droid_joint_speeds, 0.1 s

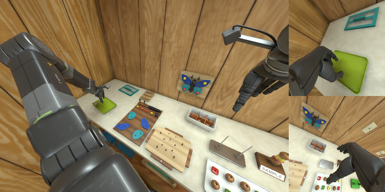R joints 119 13 -81 95 -98 97 -99, 434 32 392, 0 0 -100, 100 0 0, 96, tips 15 -12 123, 21 106 124, 4 106 125, -13 107 122, -28 104 102. L joints 5 120 -67 93 59 -9 90, 215 741 80, -1 0 -100, -56 -83 0, 24, tips 15 -20 124, 15 -74 125, 6 -43 74, -10 -41 65, -21 -39 60. Torso joints 341. Base. Head 47 38. Camera 55 67 586, 53 58 -62, 73 -68 -1

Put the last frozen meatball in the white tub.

[0.00, 0.00, 0.00, 0.00, 0.00, 0.00, 0.00, 0.00, 0.000, 0.000, 0.000, 0.000, 0.000, 0.000, 0.000, 0.000, 0.000, 0.000, 0.000, 0.000, 0.000, 0.000, 0.000, -0.90, -0.10, -0.19, -0.73, 0.27, 1.06, 0.19, 0.75, 0.000, 0.000, 0.000, 0.000, 0.000, 0.000, 0.000, 0.000, 0.000, 0.000, 0.000, 0.000, 0.000, 0.000, 0.000, 0.000, 0.000, 0.000, 0.00, 0.00, 0.00]
